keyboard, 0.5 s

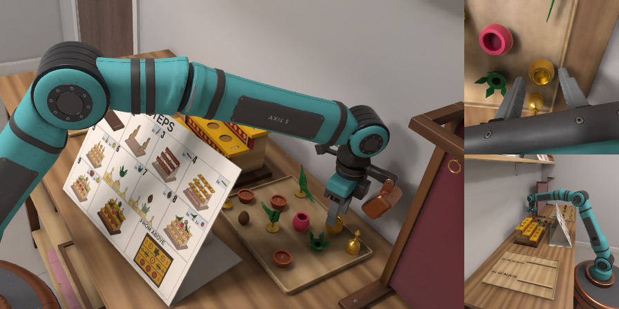R 309 727 805, 0 100 0, 62 0 79, 47. Base. Camera 1543, 6 59 81, 100 -10 0

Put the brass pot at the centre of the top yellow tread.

> f15 w1
